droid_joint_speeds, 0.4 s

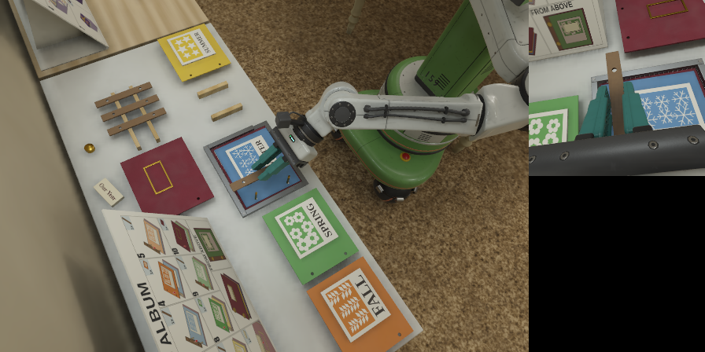R joints -76 82 104 111 -37 -45 122, 868 145 87, 76 0 -65, 0 -100 1, 19. Torso joints 396. Base. Camera 1069 420 773, -26 -34 -90, -87 50 6

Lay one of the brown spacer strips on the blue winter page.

[-0.16, -0.03, 0.10, 0.00, 0.03, 0.15, 0.08, 0.90, -0.001, 0.000, 0.000, 0.000]
